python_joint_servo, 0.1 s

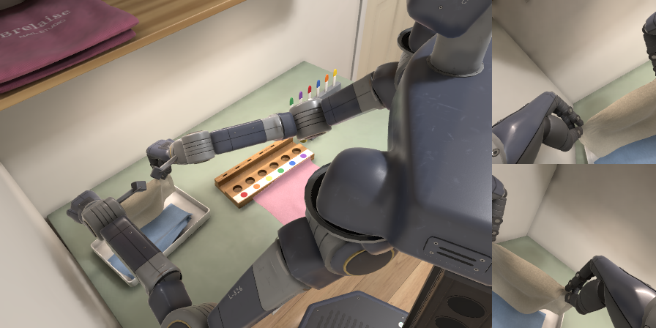R joints -7 53 -56 59 -7 -67 71, 662 43 160, 30 1 -95, 94 -17 29, 0, tips 15 32 125, 23 45 124, 6 44 124, -10 43 56, -22 42 51. L joints 42 55 -67 64 49 -37 5, 699 237 159, 28 -12 -95, -94 17 -30, 0, tips 17 -35 123, 24 -46 124, 5 -40 122, -10 -43 56, -22 -42 51. Torso joints 616. Base. Camera 25 518 895, 41 -58 -70, -86 -51 -8
right.servo_j([-0.119, 0.926, -0.971, 1.023, -0.124, -1.174, 1.243])
right.gripper.move(0.000)
right.move_thumb(0.015, 0.032, 0.125)
right.move_index(0.023, 0.045, 0.124)
right.move_middle(0.006, 0.044, 0.124)
right.move_ring(-0.010, 0.043, 0.056)
right.move_little(-0.022, 0.042, 0.051)
left.servo_j([0.730, 0.961, -1.175, 1.124, 0.851, -0.651, 0.090])
left.gripper.move(0.000)
left.move_thumb(0.017, -0.035, 0.123)
left.move_index(0.024, -0.046, 0.124)
left.move_middle(0.005, -0.040, 0.122)
left.move_ring(-0.010, -0.043, 0.056)
left.move_little(-0.022, -0.042, 0.051)
torso.move(0.616)
base.move(0.000, 0.000, 0.000)

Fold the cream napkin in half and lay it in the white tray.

right.servo_j([-0.149, 0.972, -0.989, 0.903, -0.127, -1.088, 1.285])
right.move_thumb(0.019, 0.068, 0.107)
right.move_index(0.018, 0.032, 0.117)
right.move_middle(0.004, 0.031, 0.115)
right.move_little(-0.021, 0.041, 0.051)
left.servo_j([0.668, 0.987, -1.157, 1.012, 0.893, -0.581, 0.047])
left.move_thumb(0.019, -0.065, 0.109)
left.move_index(0.018, -0.031, 0.116)
left.move_middle(0.004, -0.031, 0.115)
left.move_little(-0.021, -0.041, 0.052)
